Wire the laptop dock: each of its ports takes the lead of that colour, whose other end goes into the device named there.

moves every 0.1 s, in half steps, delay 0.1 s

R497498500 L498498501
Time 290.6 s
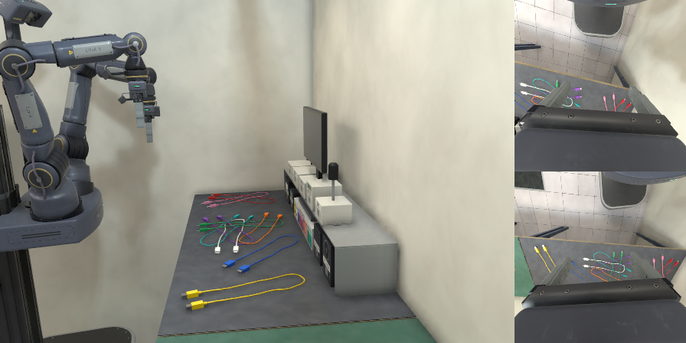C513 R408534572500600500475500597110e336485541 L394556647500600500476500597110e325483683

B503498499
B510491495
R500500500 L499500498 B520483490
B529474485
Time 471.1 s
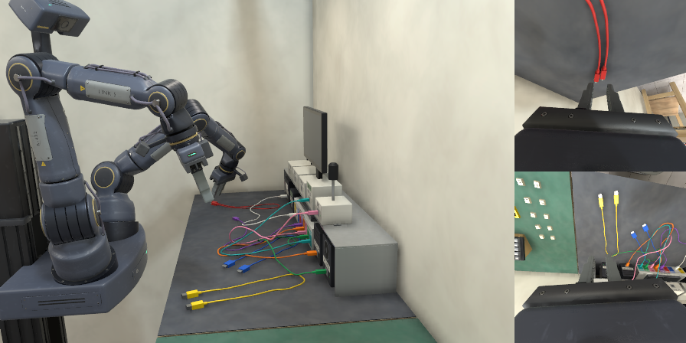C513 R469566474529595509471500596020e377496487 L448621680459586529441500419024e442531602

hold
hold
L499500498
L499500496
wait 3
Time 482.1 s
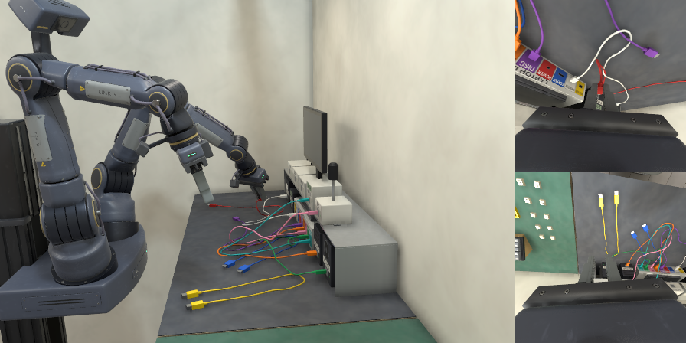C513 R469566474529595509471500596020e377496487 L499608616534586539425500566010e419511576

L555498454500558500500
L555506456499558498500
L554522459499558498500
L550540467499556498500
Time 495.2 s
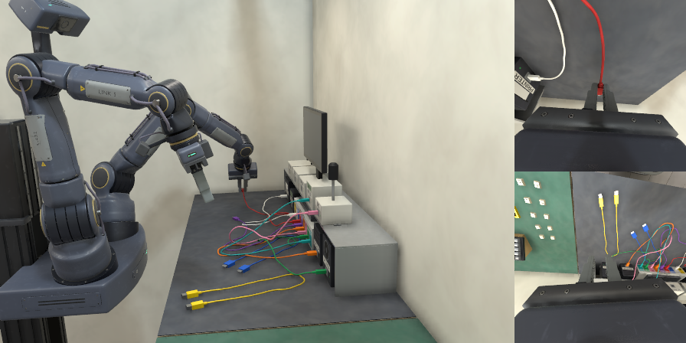C513 R469566474529595509471500596020e377496487 L480613665497586551400500495010e433520590

L548488481500560500500
L548488481500560500500
L549490480499560498500
L551490481499558498500
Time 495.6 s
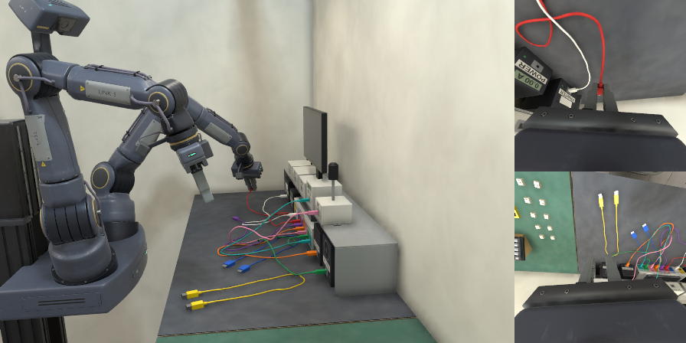C513 R469566474529595509471500596020e377496487 L490611660519586548408499538010e427515596

L552490480502560499500
L555490481502562499500
L552498480499560498500
L552508483499560498500
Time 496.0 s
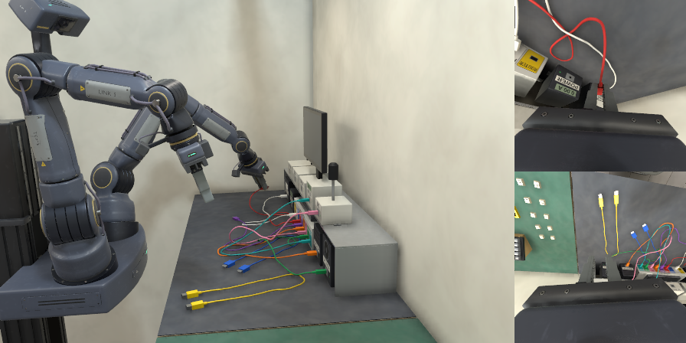C513 R469566474529595509471500596020e377496487 L501609656538586535432499574010e422513608

L547526484500560500500
L543540484500558500500
L532550487499554498500
L525554490499548498500
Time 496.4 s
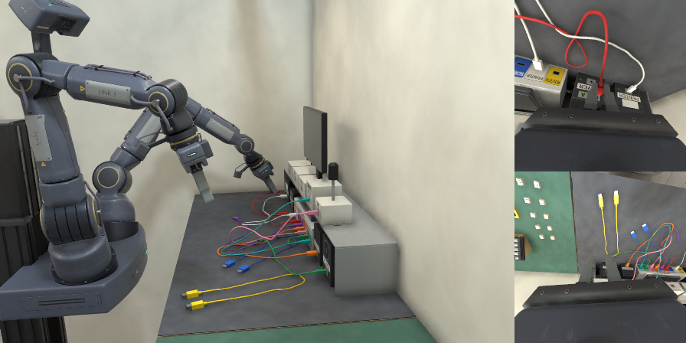C513 R469566474529595509471500596020e377496487 L511613653548586519464500593010e422518624

L515552494500530497500
L511544495500514500500
L508526497500504500500
L504508499
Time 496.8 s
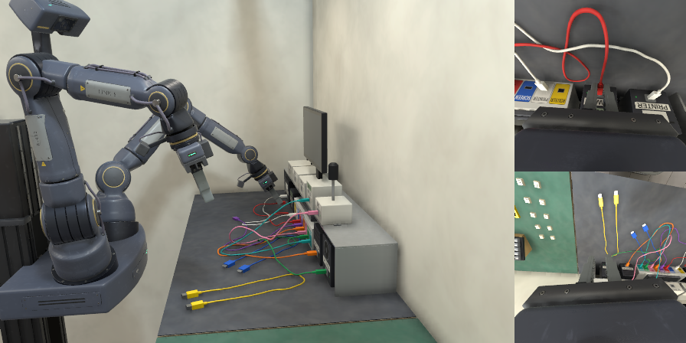C513 R469566474529595509471500596020e377496487 L516625652552585504492500600010e424527636

hold
hold
L500498500
hold
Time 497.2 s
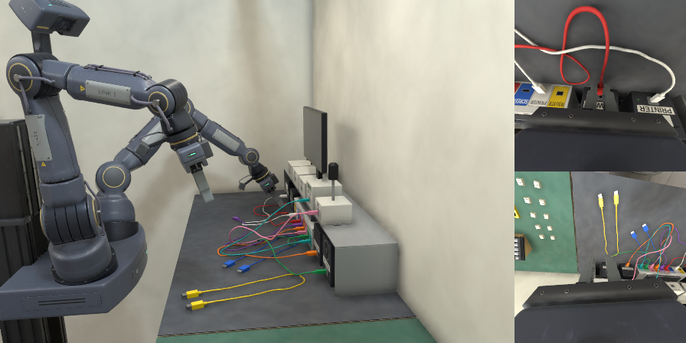C513 R469566474529595509471500596020e377496487 L517626652552585504492500600010e425528636

hold
L499498498
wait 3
L502500503502502499500
L505500507502504499500
L509500506500504497500
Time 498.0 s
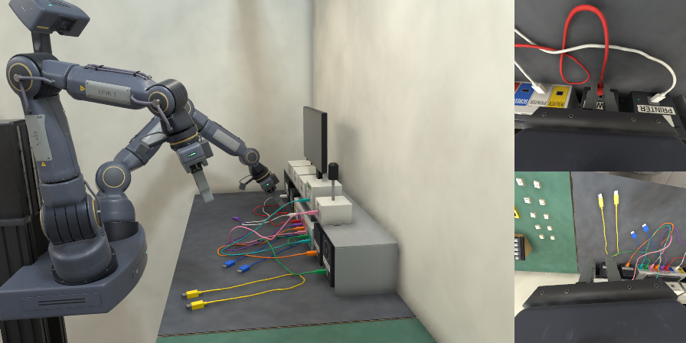C513 R469566474529595509471500596020e377496487 L517626652552585504492500600010e425529636

L512498504
L516498501
L514498500
L514498500500500500500
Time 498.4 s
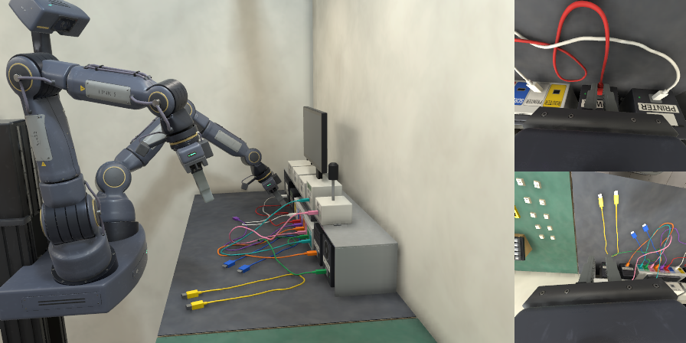C513 R469566474529595509471500596020e377496487 L520626653553585503494500600010e426531637

L519498499
L522498499
L520498501
L520498501
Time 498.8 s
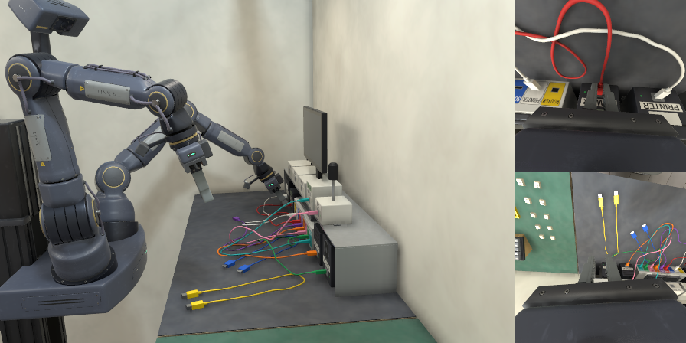C513 R469566474529595509471500596020e377496487 L522626653551586503494500600010e428532637

hold
hold
L507500500
L496500498
